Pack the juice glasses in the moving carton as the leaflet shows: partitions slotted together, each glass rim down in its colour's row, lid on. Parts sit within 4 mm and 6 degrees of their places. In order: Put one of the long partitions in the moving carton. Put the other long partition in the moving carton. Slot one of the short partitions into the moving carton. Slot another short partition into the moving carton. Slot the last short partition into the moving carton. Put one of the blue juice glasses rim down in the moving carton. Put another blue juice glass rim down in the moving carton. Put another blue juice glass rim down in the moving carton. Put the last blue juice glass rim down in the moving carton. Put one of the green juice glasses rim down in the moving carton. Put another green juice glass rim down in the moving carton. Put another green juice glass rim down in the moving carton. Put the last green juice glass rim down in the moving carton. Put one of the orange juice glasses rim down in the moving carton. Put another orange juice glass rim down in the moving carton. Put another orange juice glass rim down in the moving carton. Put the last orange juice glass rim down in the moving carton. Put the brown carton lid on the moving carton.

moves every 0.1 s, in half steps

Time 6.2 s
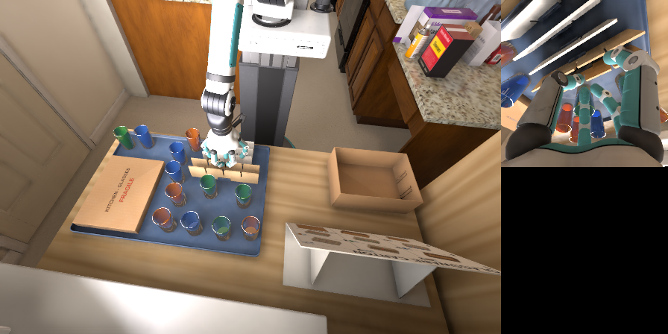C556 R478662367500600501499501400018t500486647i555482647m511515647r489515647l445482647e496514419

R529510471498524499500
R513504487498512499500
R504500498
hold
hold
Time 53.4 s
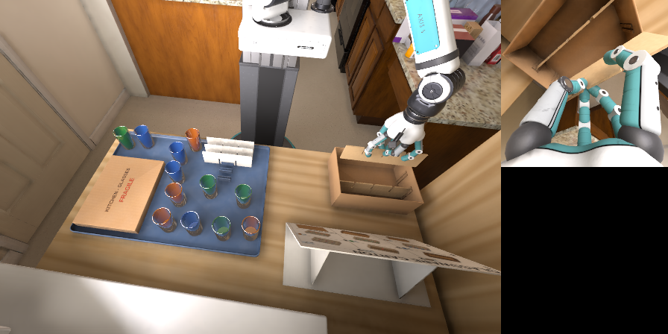C556 R609647365501600501513499599004t500495646i555482647m507510645r493510645l446482647e561519427

R496504499501496496500
R494510498502494494500
R494512498502496494500
R496510502502498494500
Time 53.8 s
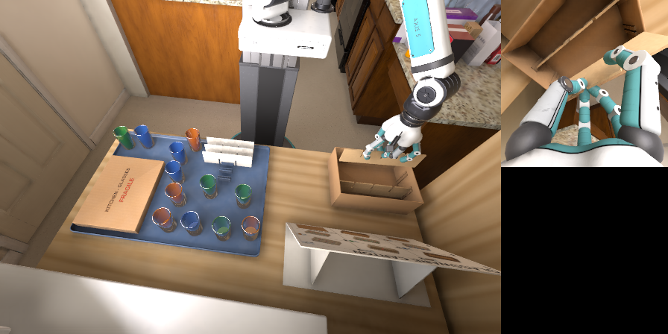C556 R608649364504600502511498599004t500495646i555482647m507510645r493510645l446482647e560519425

R495508504501500496500
R493506503
R492502504
R491500503
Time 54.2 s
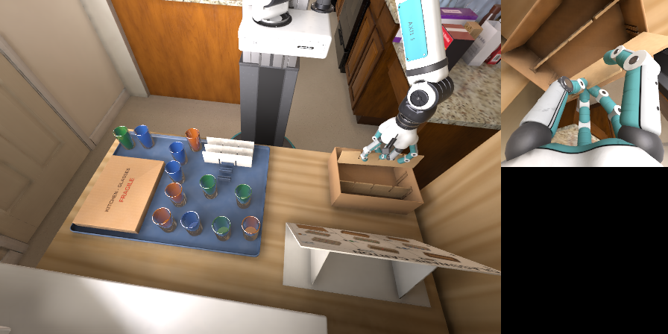C556 R608651365506600502510497599004t500495646i555482647m507510645r493510645l446482647e559520425

R494502501501500503500
R499504502501500506500
R506508502500500507500
R508512503499500509500
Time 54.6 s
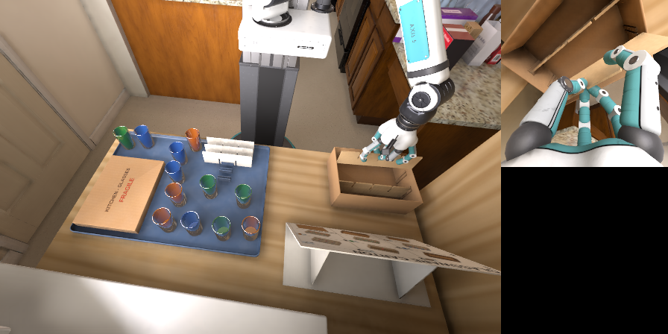C556 R608653364503600503511497599004t500495646i555482647m507510645r493510645l446482647e561521424

R505520503500500507500
R503520502
R499514502
hold
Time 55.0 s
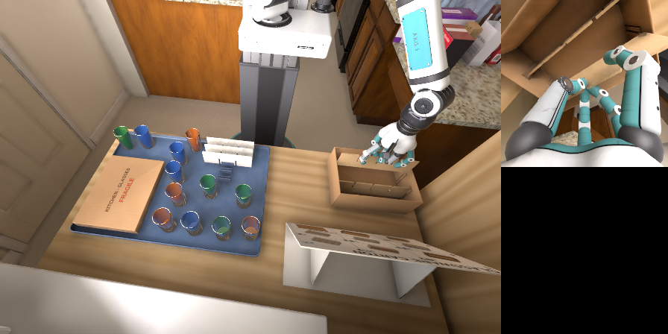C556 R608657365499600503511497599004t500495646i555482647m507510645r493510645l446482647e563525423

R499498502
hold
hold
hold
R498500503501498498500
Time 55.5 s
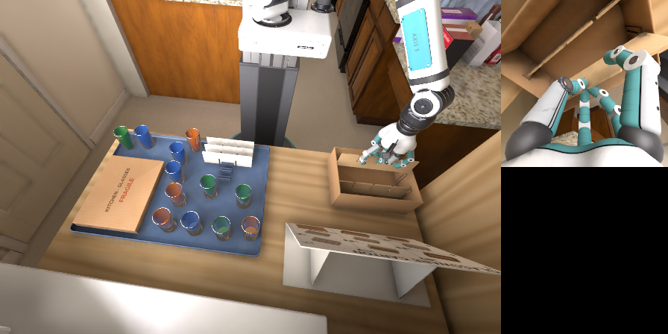C556 R609657364499600503511497599004t500495646i555482647m507510645r493510645l446482647e563525423

R498502503
R498502503
R498502503
R498502503
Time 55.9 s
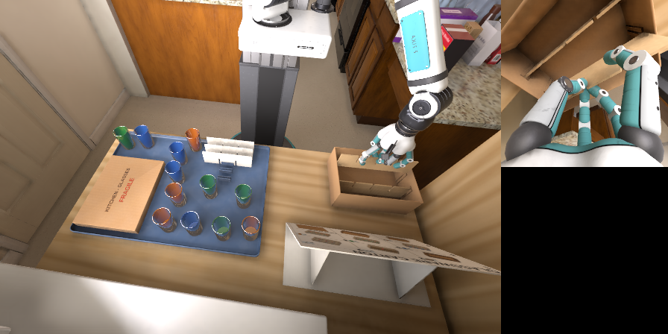C556 R608658365500600503510497599004t500495646i555482647m507510645r493510645l446482647e563525422

R498502503
R499502502
R497502501
hold
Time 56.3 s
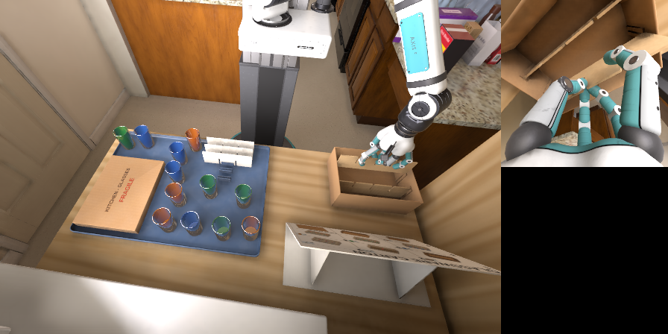C556 R608659364500600503510497599004t500495646i555482647m507510645r493510645l446482647e563526422

R498500503
R499502504
R501504503
hold
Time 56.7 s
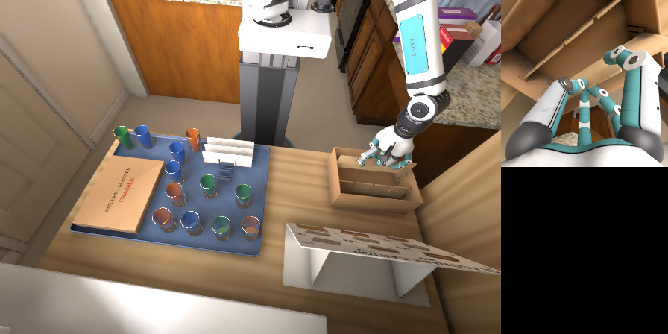C556 R609660365500600503510497599004t500495646i555482647m507510645r493510645l446482647e564527422

hold
hold
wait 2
R496514502
R496532502
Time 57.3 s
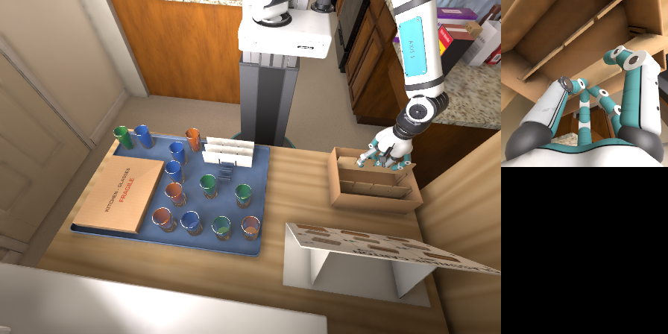C556 R608661365500600503510497599004t500495646i555482647m507510645r493510645l446482647e564527421

R499542502
R499540502500498500500
R498538503
R498534503
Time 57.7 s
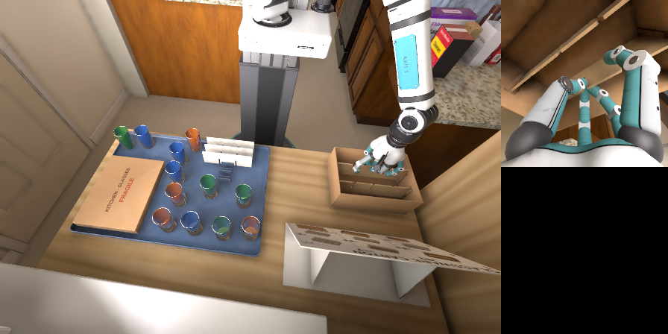C556 R608671365500600504509496600004t500495646i555482647m507510645r493510645l446482647e566533419

R498526503
R499516502
R499508502
hold
hold
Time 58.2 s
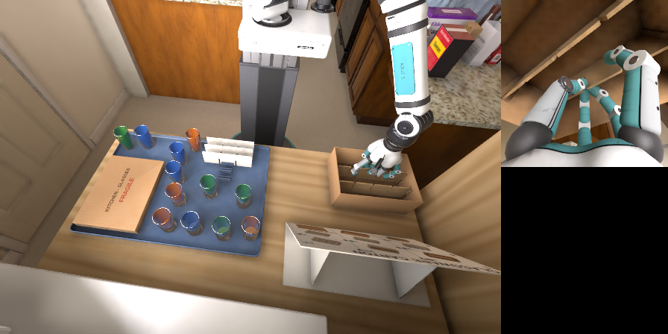C556 R608675365500600504509496600004t500495645i555482647m507510645r493510645l446482647e567537418

Rt500495500m502503500r498503500
hold
Rt500495500m502503500r498503500
Rt500494501m502503500r498503500
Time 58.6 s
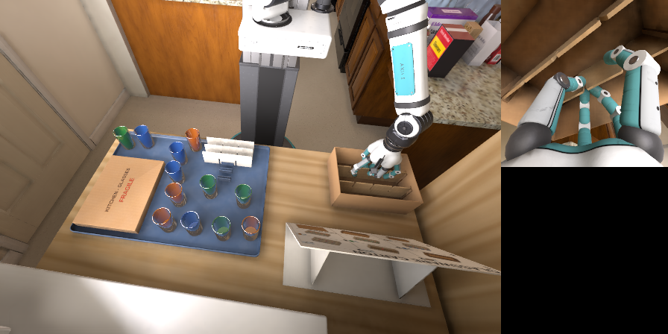C556 R608675365500600504509496600012t500489645i555482647m509513645r491513645l446482647e567537417

Rm503503501r498503501
Rt500497501m502502501
Rr499501501
hold
hold
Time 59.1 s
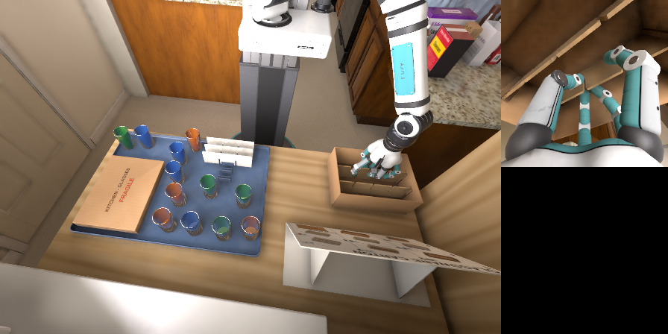C556 R608675365500600504509497600018t500485646i555482647m511515646r489515646l446482647e567537418

R498474503
R496448502
R492434502
R482436505500504500500
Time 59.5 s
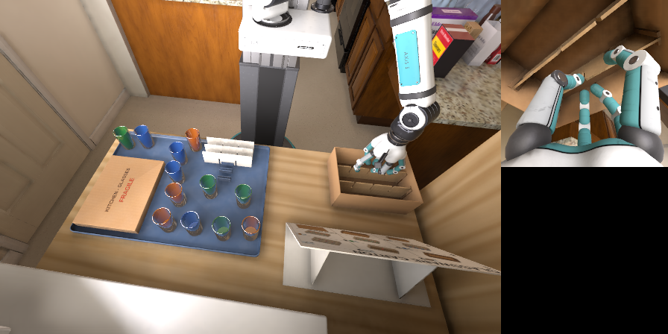C556 R608666365500600503509497600018t500485647i555482647m511515646r489515646l446482647e565530420

R466448508500522500500
R443462510500542500500
R413482511502564501500
R386496515502580501500
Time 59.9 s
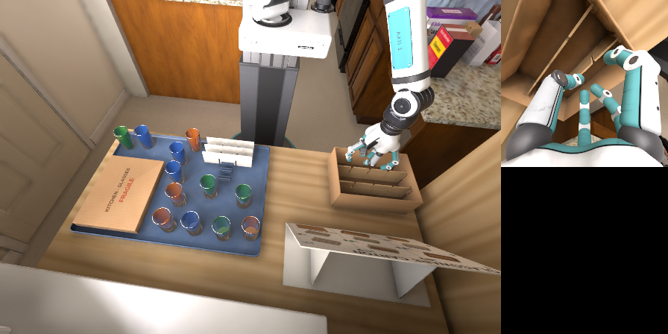C556 R596658366501600503538497592018t500485647i555482647m511515646r489515646l446482647e557520422

R375504517502586501500
R374504519502586501500
R376506520502586501500
R375506517502586501500
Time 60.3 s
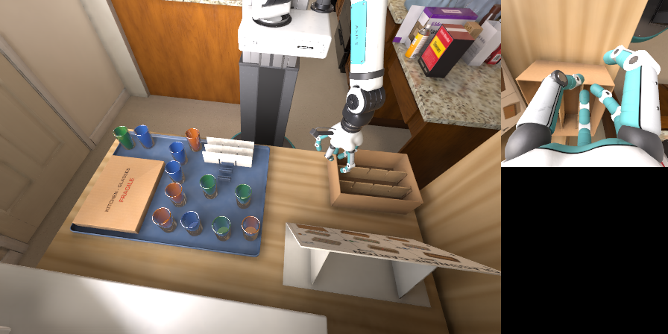C556 R569660370503600503586496550018t500485647i555482647m511515646r489515646l446482647e544513422

R375506517501586503500
R375506517501588503500
R374504519501586503500
R374504519501586503500
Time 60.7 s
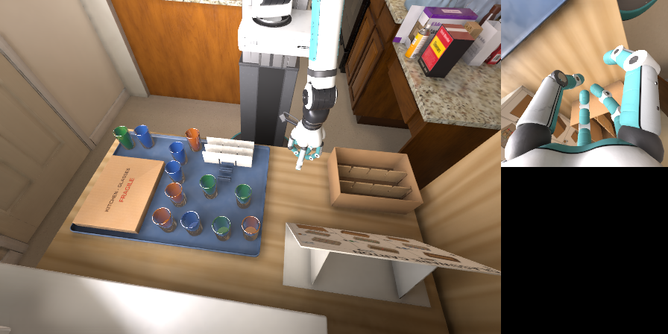C556 R545661372504600502600496495018t500485647i555482647m511515646r489515646l446482647e530510421

R377506518501586503500
R377506518501586503500
R375506517501586503500
R374506519502586504500
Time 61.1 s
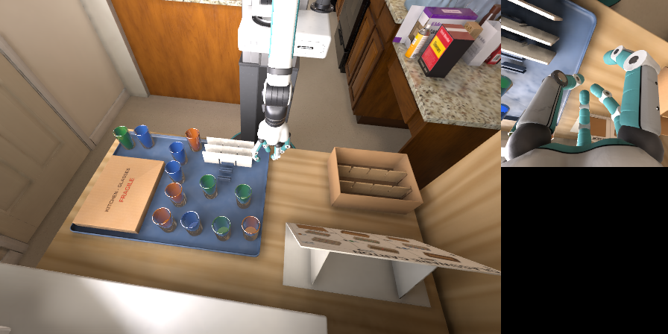C556 R518663376504600500576497435018t500485647i555482647m511515646r489515646l446482647e515509421

R374506519502586504500
R378506516501584503500
R386504515501578503500
R401504515502568504500
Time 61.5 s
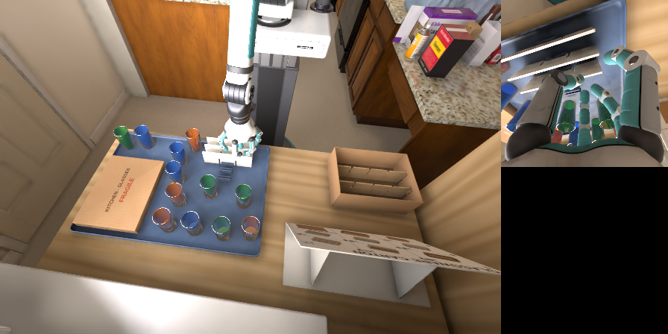C556 R489664380502600499515499401018t500485647i555482647m511515646r489515646l446482647e500510422

R426502510502552504500
R449502507501536503500
R475500505499518502500
hold
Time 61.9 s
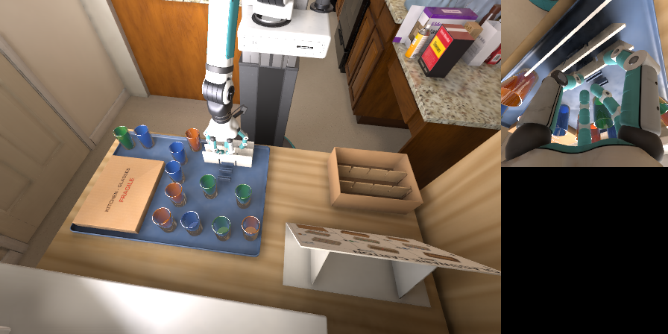C556 R477665381501600500486500401018t500485647i555482647m511515646r489515646l446482647e494511423

R499498502
hold
hold
hold
hold
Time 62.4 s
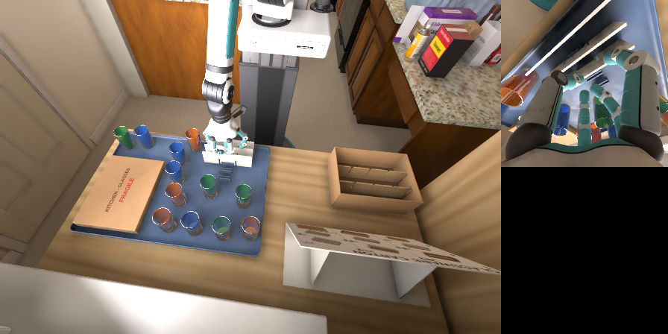C556 R477665381500600500486500401018t500485647i555482647m511515646r489515646l446482647e494511423

R504518498
R505538496502498501500
R502544497
R500536500
